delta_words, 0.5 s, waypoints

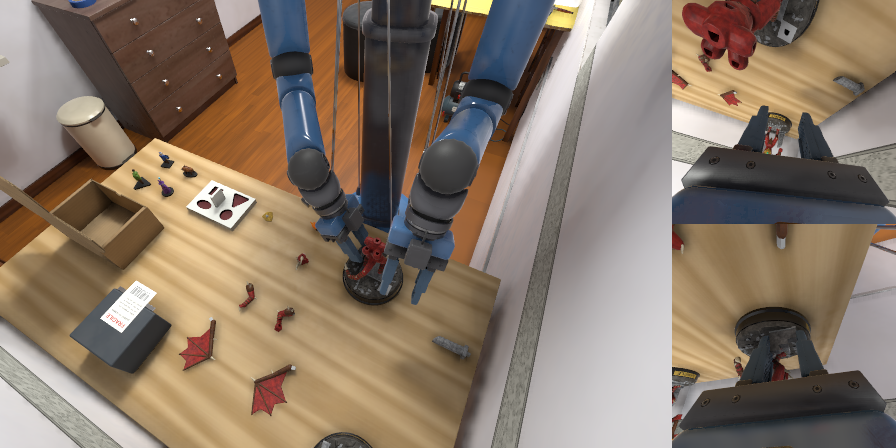R 27 633 364, 43 86 -27, 51 1 86, 35. L 88 531 225, -24 87 -43, 95 10 -30, 43. Base. Camera 687, -3 83 56, 100 4 0

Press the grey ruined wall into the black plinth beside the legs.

R away 1 tipaway 0 open 13 L down 1 near 2 tipaway 0 B500500500
